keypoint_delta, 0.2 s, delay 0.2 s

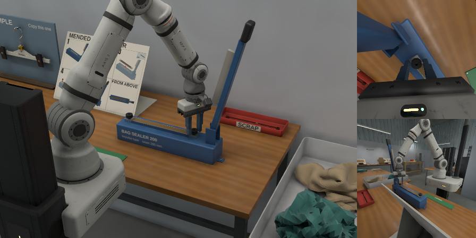R 43 903 1521, -1 100 -1, -84 -1 -55, 33. Base. Camera 1803, -1 49 87, 100 1 0

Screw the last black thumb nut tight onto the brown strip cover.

R500500500488500489512500511 B500500500
